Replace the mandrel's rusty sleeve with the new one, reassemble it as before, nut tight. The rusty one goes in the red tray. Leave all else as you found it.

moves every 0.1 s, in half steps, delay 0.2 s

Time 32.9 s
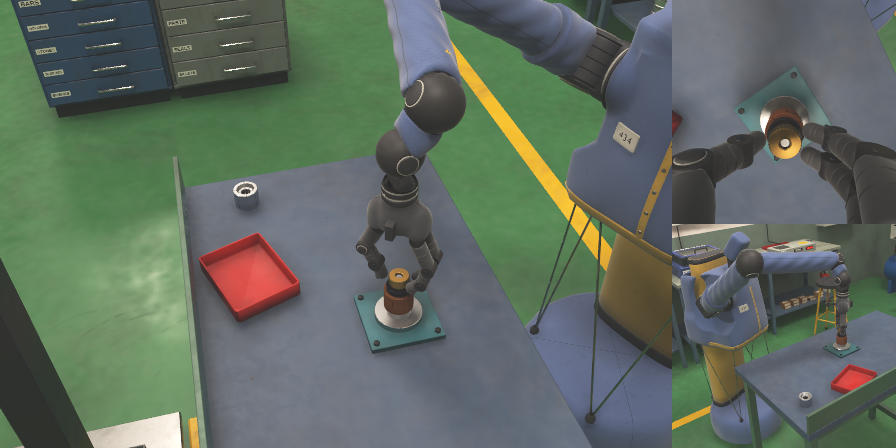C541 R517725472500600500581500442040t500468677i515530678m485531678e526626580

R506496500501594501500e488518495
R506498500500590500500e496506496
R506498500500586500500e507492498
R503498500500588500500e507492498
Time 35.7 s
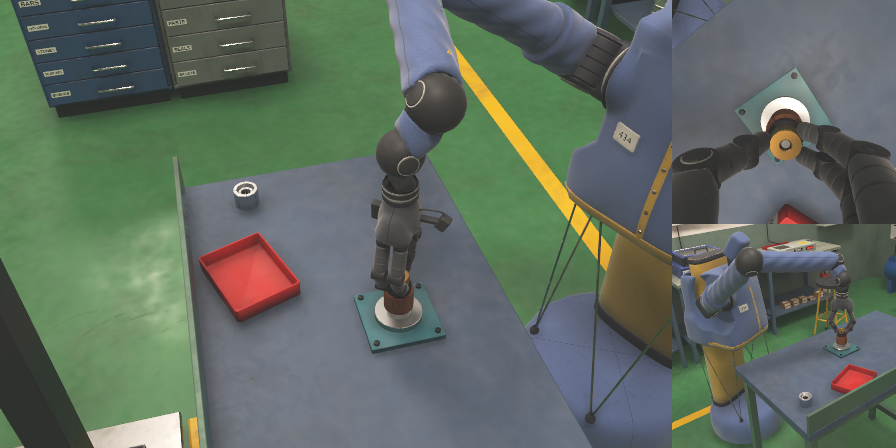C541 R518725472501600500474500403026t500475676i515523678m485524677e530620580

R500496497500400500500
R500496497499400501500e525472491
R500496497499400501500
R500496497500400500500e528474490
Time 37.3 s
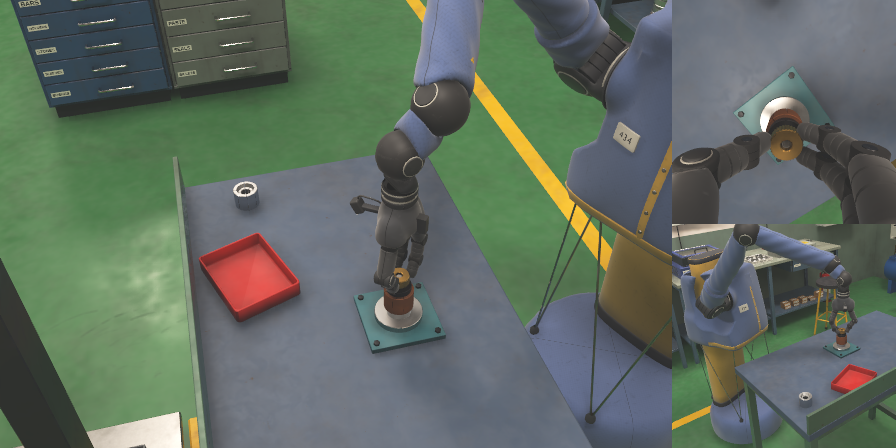C541 R517725470500600500528500596026t500475676i515524678m485524678e560595571

R504496501500404500500e504500496
R504496501500404500500e496504502
R504496501500404500500e494504500
R503496503500406500500e494504500
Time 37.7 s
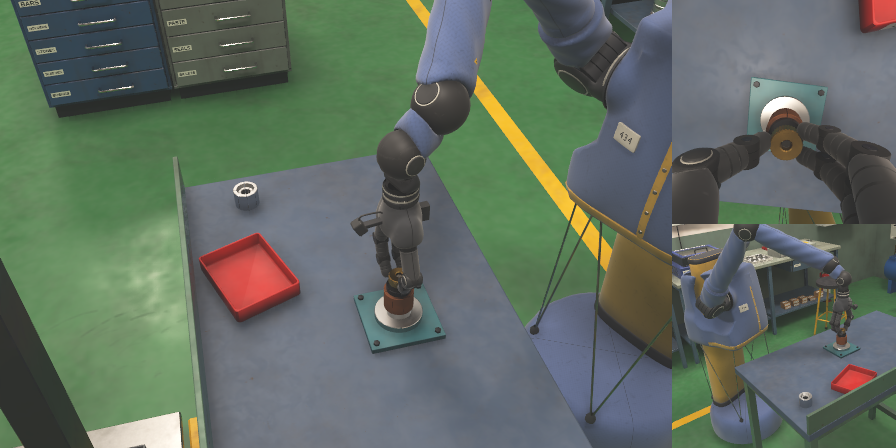C541 R518725470500600500455500589026t500475676i515524678m485524678e563593570

R501496501499406499500e494504500
R501496501499404499500e494504500
R501496501500404500500e493504499
R501496501500430500500
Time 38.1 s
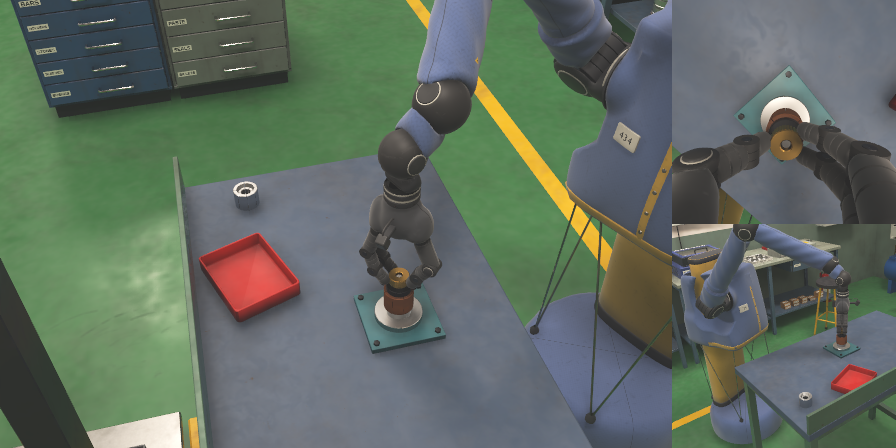C541 R518724471500600500407500536026t500475676i515524678m485524678e563593570

R501496501500470500500e494506497
Rt500529487i500476490m500477491
R500496500
Rt500528489i500477491m500478492
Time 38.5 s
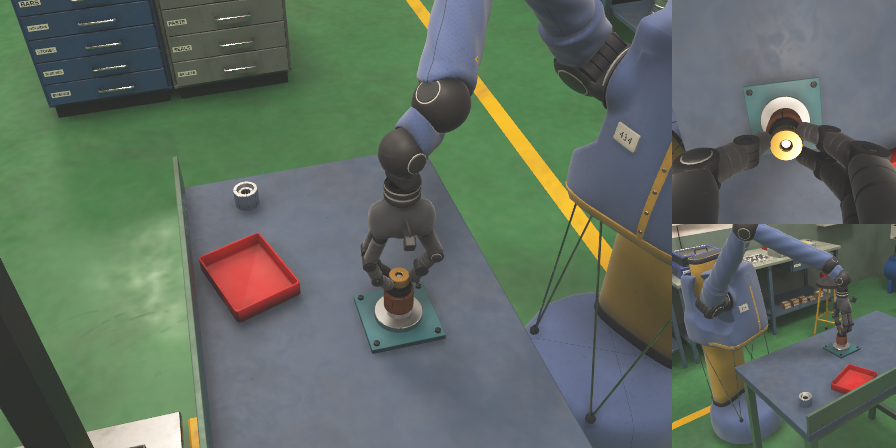C541 R518724471500600500400500496026t500475676i515524678m485524678e563593571

Rt500514496i500489497m500489497
Rt500500499i500500501m500500501e484510499
R503496500500504500500t500499499i500502500m500502500
Rt500498500i500503500m500503500
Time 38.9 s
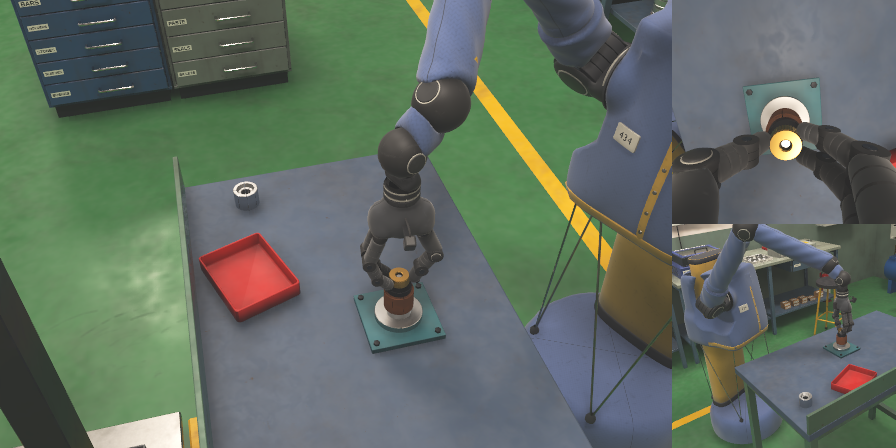C541 R518724471500600500400500496028t500474677i515524678m485525678e561593571

R503498500500530500500t500498499i500504499m500504499
R503498497500574500500t500498500i500504500m500504500
R501498496501600501500m500502500
R501498499501606501500t500498500i500502500m500501500
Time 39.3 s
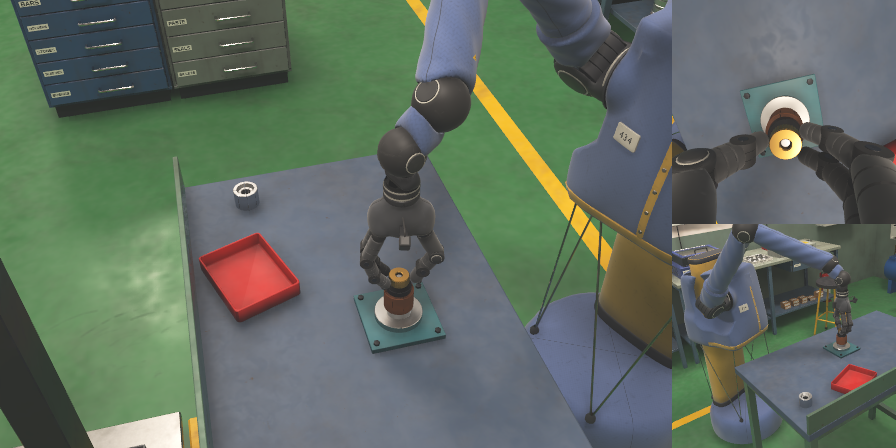C541 R518724471500600499403500524035t500471676i515528678m485528678e557596573

R504498498500606500500m500501500
R503496497500606500500t500499500i500501500
R501498499501604501500
R501498499501602501500e466534501
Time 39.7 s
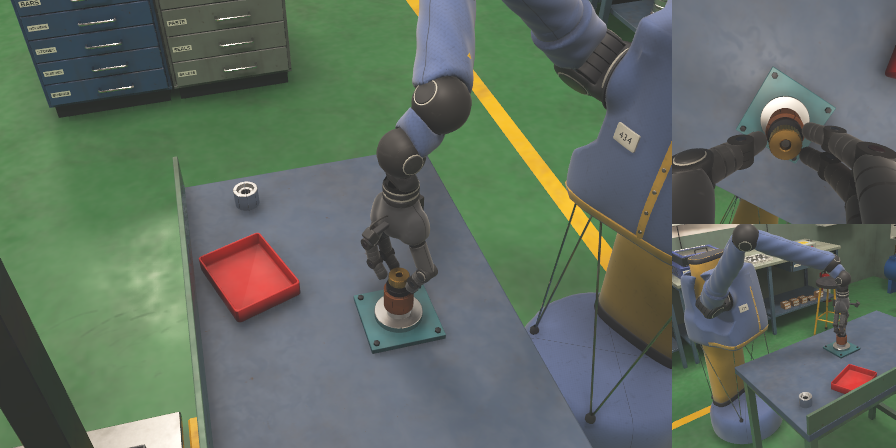C541 R518724471500600500450501587038t500469676i515530678m485530678e548602576

R501498499501602501500
R501498499500602500500
R501498499500602500500m500501500e468532503
R501498501501602501500
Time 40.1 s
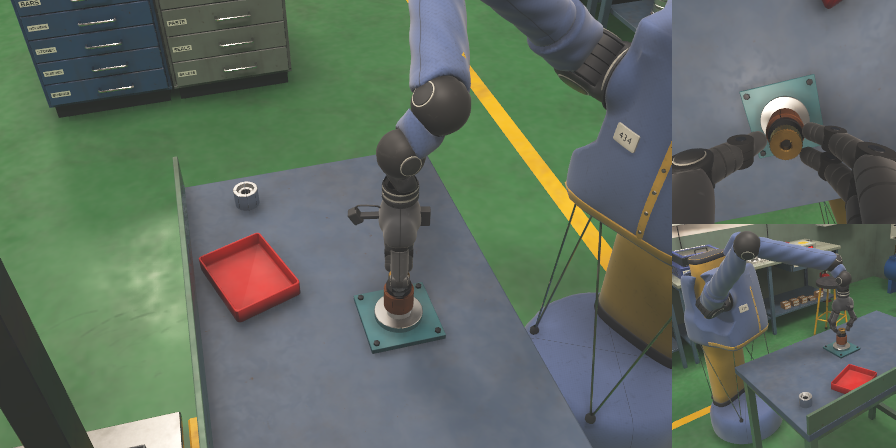C541 R517724470500600500526500596038t500469676i515530678m485530678e540610578

R503496500501600501500
R503498500500598500500
R501498501500596500500e475532501
R500498503501596501500
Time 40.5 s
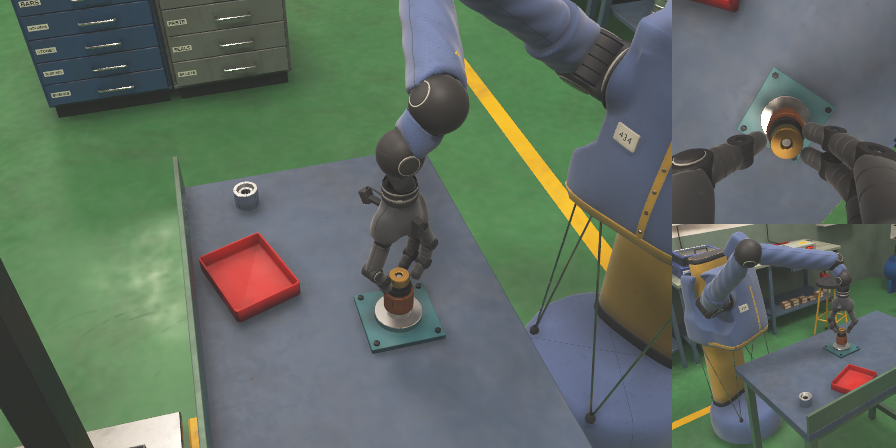C541 R517724471500600500586500551039t500469676i515530678m485531678e533616579

R504498501501598501500
R506498500500598500500e477528498
R503498500500594500500
R501498501500566500500
